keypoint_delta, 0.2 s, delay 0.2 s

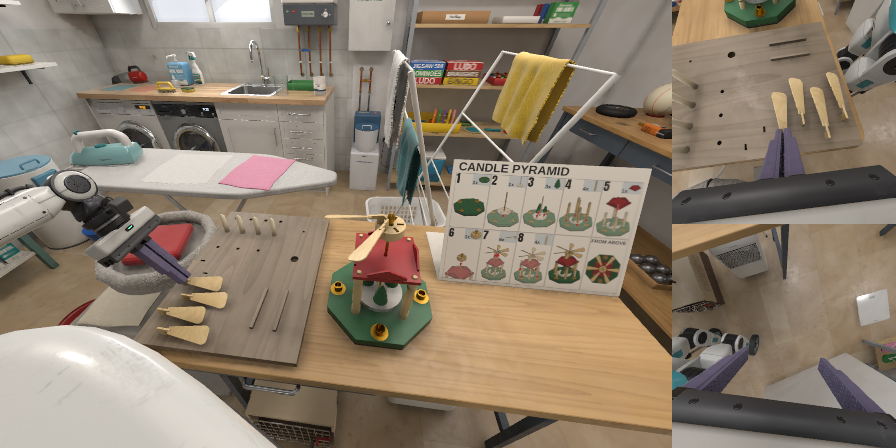R 470 378 -194, 0 100 0, 86 0 -51, 128. L -365 462 374, 48 88 -6, -12 0 -99, 3. Base. Head 31 39. Camera 511, 0 63 78, 100 0 0

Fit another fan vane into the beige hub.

R500500500 L518428497500499503499500494 B500500500 E499500
